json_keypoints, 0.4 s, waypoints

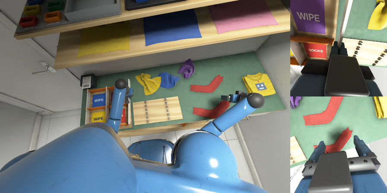R 384 -621 184, 42 -7 -91, -17 -98 0, 94. L 519 64 105, 0 0 -100, -6 -100 0, 10. Base. Camera 112 -122 1044, 39 6 -92, -10 -99 -11
{"right": {"points": [333.3, -612.2, 292.4, 393.5, -565.0, 183.8, 373.6, -677.2, 183.8]}, "left": {"points": [518.5, 64.5, 225.4, 518.2, 49.2, 105.5, 519.9, 78.9, 105.4]}, "base": [0.0, 0.0, 0.000]}

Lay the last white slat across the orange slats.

{"right": {"points": [333.3, -612.3, 292.3, 393.5, -565.1, 183.7, 373.6, -677.3, 183.7]}, "left": {"points": [520.0, 103.2, 211.6, 520.6, 92.8, 91.6, 520.5, 112.8, 91.5]}, "base": [0.1, 0.0, 0.000]}
